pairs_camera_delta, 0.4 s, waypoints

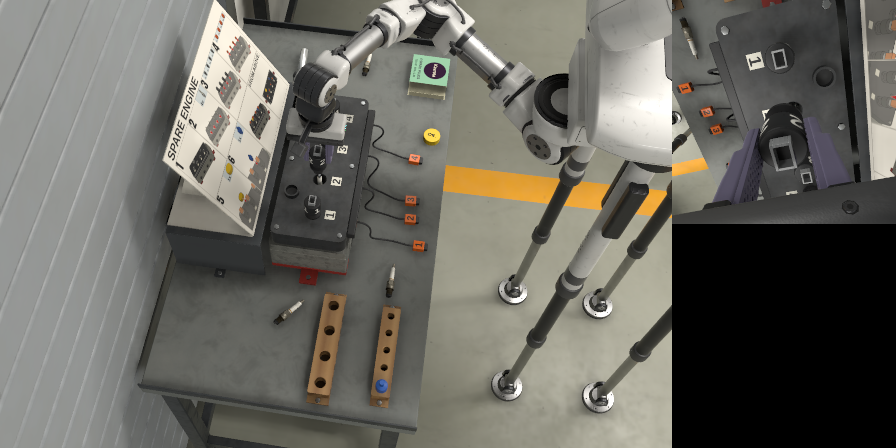R -37 -141 1641, 0 49 87, -99 -13 8, 35. Base. Camera 1681, 0 -48 -87

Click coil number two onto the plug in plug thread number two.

position x=+0 y=-7 z=+65 rotation rx=+0.2 ry=+0.1 rz=+0.0 grip=-34
